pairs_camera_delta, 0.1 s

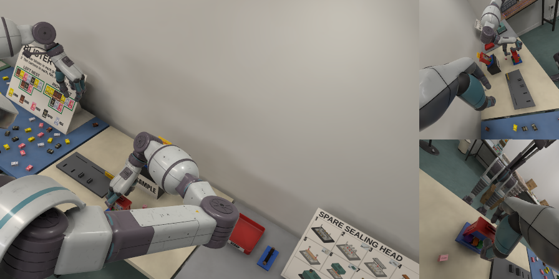R -346 228 1454, -34 65 68, -56 44 -70, 31, tips 24 22 135, 24 94 137, 9 54 93. L -546 -174 1510, -17 74 65, -93 -34 14, 12, tips 21 -35 153, 23 -81 155, 9 -55 92. Base. Camera 1274, 17 -74 -66

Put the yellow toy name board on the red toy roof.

R: position x=+3 y=-5 z=-5 rotation rx=-0.2 ry=+0.5 rz=+0.2 grip=-1 thumb thumb_x=+0 thumb_y=+0 thumb_z=+0 index index_x=+0 index_y=+0 index_z=+0 middle middle_x=+0 middle_y=+0 middle_z=-1 | L: position x=+15 y=+33 z=+10 rotation rx=-2.2 ry=+7.4 rz=+6.2 thumb thumb_x=+0 thumb_y=+0 thumb_z=+0 index index_x=+0 index_y=+0 index_z=-1 middle middle_x=+0 middle_y=+0 middle_z=+0 | base forward=+0 left=+0 turn_left=+0.0
